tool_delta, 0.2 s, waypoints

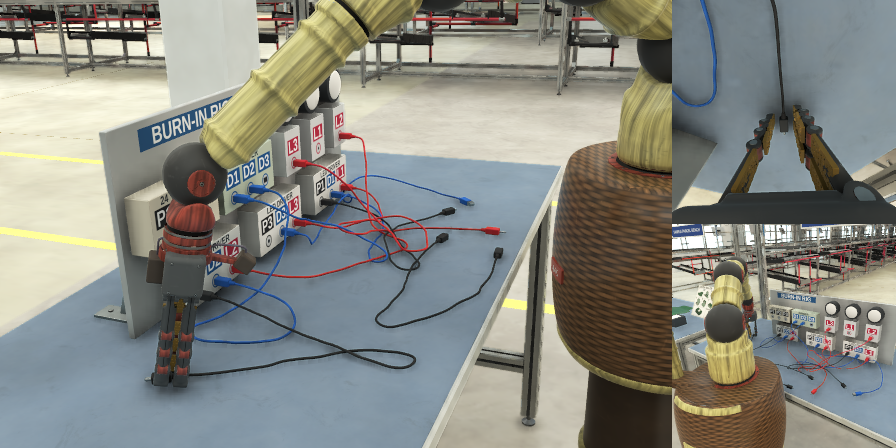R -248 533 901, -21 98 -4, 18 0 -98, 30. Camera 558, -1 35 94, 100 4 0

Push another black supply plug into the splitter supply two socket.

R500500501501499500470
